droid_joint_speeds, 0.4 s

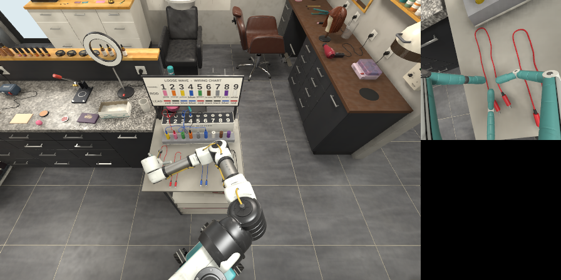R joints 59 31 -90 97 36 -82 -107, 638 -140 921, 37 -20 -91, -93 -4 -37, 24, tips 0 -19 167, 15 9 167, -16 9 168. Torso joints 533. Base. Head -42 57. Camera 28 -53 2044, 40 -35 -85, -66 -75 0

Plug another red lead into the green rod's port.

[0.01, -0.01, 0.18, -0.22, 0.72, 0.17, -0.48, 0.86, 0.000, 0.000, 0.000, 0.000, 0.000, 0.000, 0.000, 0.000, 0.000, 0.000, 0.000, 0.000, 0.000, 0.00, 0.00]
